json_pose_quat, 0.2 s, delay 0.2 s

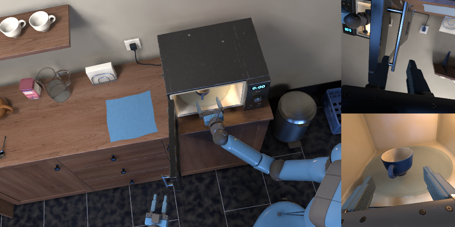R 743 -276 956, 76 -62 -19, -63 -77 0, 94. L 629 262 1023, 47 -88 0, 88 47 0, 36. Camera 230 422 2613, 34 -29 -89, -80 -59 -11
{"right": {"position": [0.743, -0.276, 0.956], "rotation": [0.214, 0.726, -0.260, 0.600], "gripper": 0.094}, "left": {"position": [0.629, 0.262, 1.023], "rotation": [0.608, 0.361, 0.606, -0.364], "gripper": 0.036}}

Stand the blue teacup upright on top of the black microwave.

{"right": {"position": [0.752, -0.283, 0.950], "rotation": [0.207, 0.741, -0.265, 0.581]}}
